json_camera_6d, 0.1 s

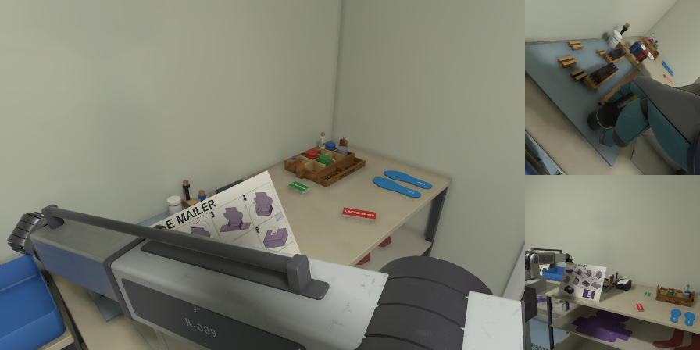R -403 248 856, 3 89 45, 54 -40 74, 51, tips 15 13 122, 24 79 123, 6 80 122, -9 31 78, -18 32 70. Base. Camera 675, -2 -89 -46
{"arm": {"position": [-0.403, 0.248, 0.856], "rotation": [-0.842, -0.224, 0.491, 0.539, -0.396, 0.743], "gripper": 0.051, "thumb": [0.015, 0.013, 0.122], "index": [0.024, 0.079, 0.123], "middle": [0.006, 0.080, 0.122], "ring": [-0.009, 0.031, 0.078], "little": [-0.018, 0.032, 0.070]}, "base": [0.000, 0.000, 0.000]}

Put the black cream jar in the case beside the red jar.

{"arm": {"position": [-0.403, 0.248, 0.856], "rotation": [-0.842, -0.224, 0.491, 0.539, -0.396, 0.743], "gripper": 0.035, "thumb": [0.015, 0.023, 0.122], "index": [0.023, 0.074, 0.123], "middle": [0.006, 0.070, 0.122], "ring": [-0.009, 0.031, 0.077], "little": [-0.018, 0.033, 0.071]}, "base": [0.000, 0.000, 0.000]}
